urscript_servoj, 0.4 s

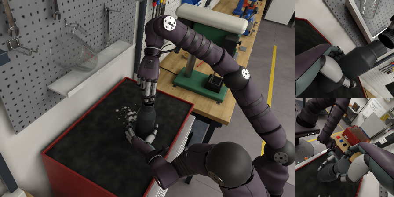R joints 2 47 62 44 -21 104 -66, 608 -60 276, 0 1 -100, -34 94 1, 46, tips 15 11 140, 24 72 140, 6 74 140, -10 37 58, -23 35 52. L joints -18 37 1 131 -14 -67 75, 607 -58 105, 34 -94 0, -94 -34 0, 91, tips 15 8 141, 21 -98 141, 4 -99 141, -12 -99 136, -28 -102 120. Torso joints 529. Camera 369 573 826, 28 -71 -65, -89 -45 12
servoj([0.0404, 0.8181, 1.0738, 0.7661, -0.3748, 1.8152, -1.1562]) # right
rq_move(151) # right
set_thumb([0.015, 0.011, 0.140]) # right
set_index([0.024, 0.072, 0.140]) # right
set_middle([0.006, 0.074, 0.140]) # right
set_ring([-0.010, 0.037, 0.058]) # right
set_little([-0.023, 0.035, 0.052]) # right
servoj([-0.3155, 0.6385, 0.0119, 2.2917, -0.2425, -1.1741, 1.3140]) # left
rq_move(51) # left
set_thumb([0.015, 0.008, 0.141]) # left
set_index([0.021, -0.098, 0.141]) # left
set_middle([0.004, -0.099, 0.141]) # left
set_ring([-0.012, -0.099, 0.136]) # left
set_little([-0.028, -0.102, 0.120]) # left
set_torso([0.529])

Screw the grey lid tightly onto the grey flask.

rq_move(185) # right
set_thumb([0.017, 0.039, 0.134]) # right
set_index([0.023, 0.059, 0.137]) # right
set_middle([0.006, 0.060, 0.136]) # right
servoj([-0.3167, 0.6405, 0.0127, 2.2884, -0.2398, -1.1724, 1.3135]) # left
rq_move(77) # left
set_thumb([0.015, 0.003, 0.140]) # left
set_index([0.021, -0.086, 0.141]) # left
set_middle([0.004, -0.085, 0.141]) # left
set_ring([-0.012, -0.086, 0.136]) # left
set_little([-0.028, -0.089, 0.120]) # left
